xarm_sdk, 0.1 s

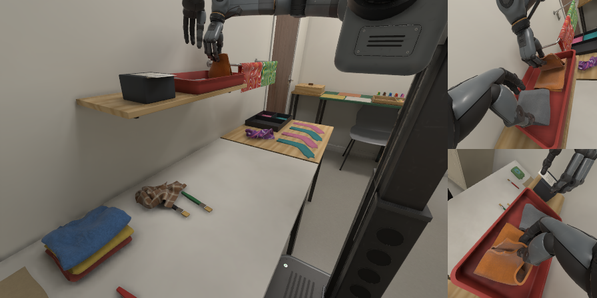R 621 -144 1297, 2 -33 -95, 2 95 -32, 0, tips 16 42 122, 25 58 125, 6 57 125, -13 50 121. L 579 54 1350, 12 -11 -99, -71 68 -16, 58, tips 17 -9 124, 27 -84 125, 6 -84 125, -16 -84 121. Base. Camera 85 688 1317, 46 -77 -43, -85 -52 2
right.set_servo_cartesian([621.3, -144.5, 1297.3, -161.0, 1.5, 179.2])
right.set_gripper_position(0)
right.move_thumb(15.8, 42.3, 121.9)
right.move_index(24.5, 58.4, 124.9)
right.move_middle(5.6, 57.1, 124.8)
right.move_ring(-12.9, 50.2, 120.8)
left.set_servo_cartesian([578.8, 54.0, 1350.1, -170.6, 0.1, -133.6])
left.set_gripper_position(515)
left.move_thumb(16.9, -9.3, 123.8)
left.move_index(26.9, -83.9, 124.7)
left.move_middle(5.6, -83.9, 124.7)
left.move_ring(-15.9, -83.7, 121.3)
base.move(0.0, 0.0, 0.0)

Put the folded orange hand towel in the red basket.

right.set_servo_cartesian([621.2, -137.5, 1289.2, -160.2, 1.0, 179.3])
right.move_thumb(22.9, 77.2, 101.7)
right.move_index(22.5, 33.4, 112.8)
right.move_middle(5.6, 44.5, 119.1)
right.move_ring(-12.9, 50.1, 120.8)
left.set_servo_cartesian([571.6, 71.9, 1352.0, -170.2, 0.2, -128.6])
left.set_gripper_position(518)
left.move_thumb(16.8, -9.4, 123.8)
left.move_index(27.0, -84.7, 124.6)
left.move_middle(5.6, -84.3, 124.4)
left.move_ring(-16.0, -83.9, 121.3)
base.move(0.1, 0.0, 0.0)
